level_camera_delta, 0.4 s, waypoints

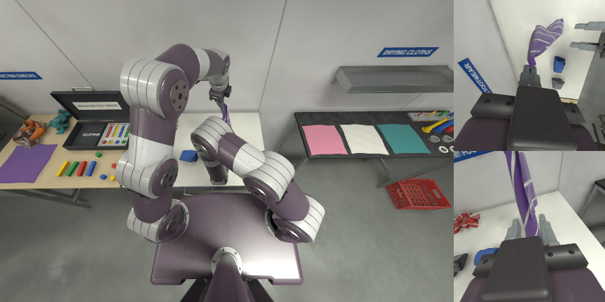R -10 660 427, 9 31 95, 100 0 -10, 40. L -30 481 532, -1 96 29, -34 27 -90, 2. Base. Head 0 60. Camera 1762, 0 87 50, 100 0 0

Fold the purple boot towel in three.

R500500500 L500500500500500500501 B500500500
